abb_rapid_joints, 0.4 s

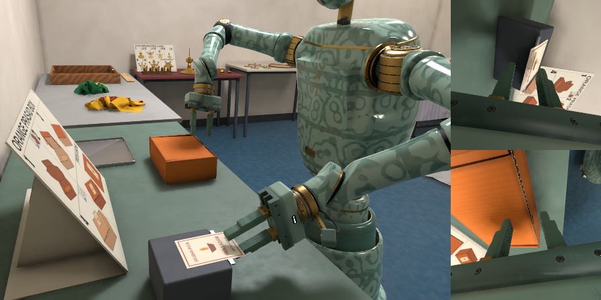R joints 120 46 -123 117 106 -50 -17, 483 -139 101, 15 38 -91, -98 -7 -19, 43. L joints 93 80 -119 114 -10 -47 38, 560 427 76, 92 7 -38, 38 3 92, 33. Torso joints 250. Base. Camera 747 902 428, -30 -89 -34, -95 30 4
T_ROB_R: MoveAbsJ [119.7,46.0,-123.4,116.9,106.4,-49.6,-17.3], vmax, fine, tool0;
T_ROB_R: g_MoveTo 42.9;
T_ROB_L: MoveAbsJ [92.9,79.7,-118.9,113.8,-10.2,-47.1,37.7], vmax, fine, tool0;
T_ROB_L: g_MoveTo 33.1;
Set_torso [249.8];
Set_base [0.0,0.0,0.0];

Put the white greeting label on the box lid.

T_ROB_R: MoveAbsJ [119.5,45.7,-123.3,116.3,106.9,-49.7,-17.7], vmax, fine, tool0;
T_ROB_R: g_MoveTo 0.5;
T_ROB_L: MoveAbsJ [92.8,79.4,-118.9,113.3,-10.3,-46.8,37.9], vmax, fine, tool0;
T_ROB_L: g_MoveTo 0.0;
